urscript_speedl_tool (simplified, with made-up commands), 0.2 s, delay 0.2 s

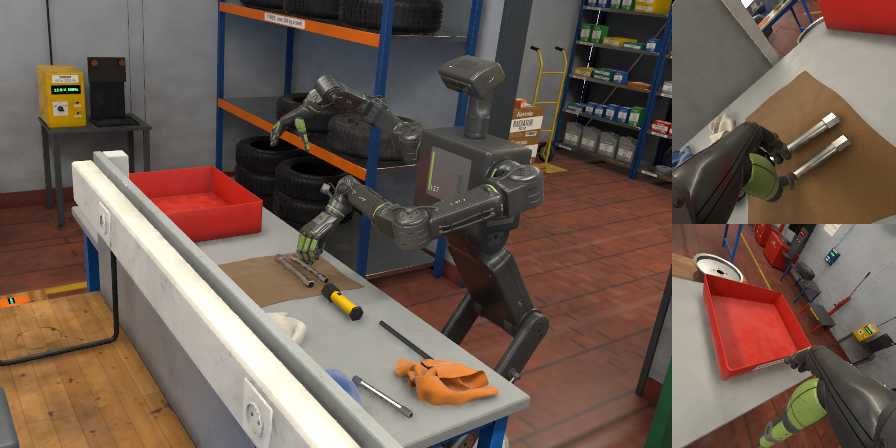R -105 536 2089, -1 100 -1, -95 0 30, 96, tips 15 -12 123, 21 106 124, 4 106 125, -13 107 122, -28 104 102. L -9 768 1742, 0 100 0, 84 0 55, 21, tips 15 -30 124, 21 -64 126, 4 -67 126, -13 -64 122, -28 -67 110. Base. Camera 1670, 3 36 93, 100 -8 0

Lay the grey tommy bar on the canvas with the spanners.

right: speedl(in_tool([0.000, 0.000, 0.000, 0.00, 0.00, 0.00]), a=5)
right: rq_move(0)
right: set_thumb([0.000, 0.000, 0.000])
right: set_index([0.000, 0.000, 0.000])
right: set_middle([0.000, 0.000, 0.000])
right: set_ring([0.000, 0.000, 0.000])
right: set_little([0.000, 0.000, 0.000])
left: speedl(in_tool([-0.188, 0.002, -0.064, 0.00, 0.00, 0.00]), a=5)
left: rq_move(202)
left: set_thumb([0.000, 0.000, 0.000])
left: set_index([0.000, 0.000, 0.000])
left: set_middle([0.000, 0.000, 0.000])
left: set_ring([0.000, 0.000, 0.000])
left: set_little([0.000, 0.000, 0.000])
set_base([0.000, 0.000, 0.00])
